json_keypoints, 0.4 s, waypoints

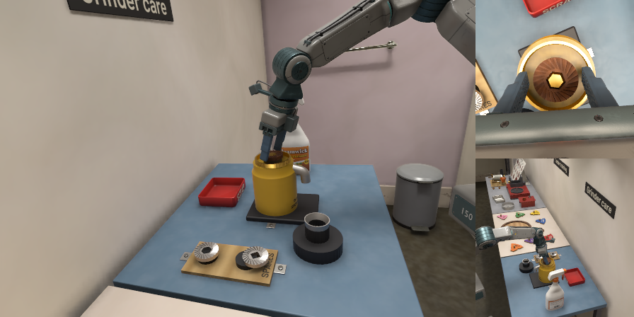R 599 -202 1064, 26 -17 -95, -54 -84 0, 65. Base. Camera 633 489 1320, 8 -93 -36, -99 -4 -12
{"arm": {"points": [567.3, -181.5, 1177.6, 621.6, -166.1, 1063.5, 575.4, -237.7, 1063.7]}, "base": [0.0, 0.0, 0.000]}

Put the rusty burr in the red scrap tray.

{"arm": {"points": [567.1, -181.9, 1177.7, 620.0, -168.5, 1063.6, 576.5, -235.9, 1063.7]}}
